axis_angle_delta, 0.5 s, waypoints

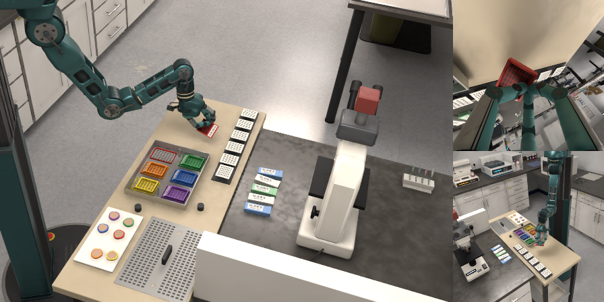R 588 39 984, 63 14 -76, 62 50 61, 0, tips 0 -11 152, 6 4 150, -6 3 152. Base. Camera 240 -1376 2136, 22 72 -66, 97 -22 8

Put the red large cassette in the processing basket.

position: -2.6 -2.8 0.4; rotation: 0.51 -0.10 -0.86 42.1; gripper: 2.1; thumb: -0.1 2.5 -1.7; index: -2.0 -1.5 -1.7; middle: 2.4 -2.0 -2.3
base: 0.0 0.0 0.0
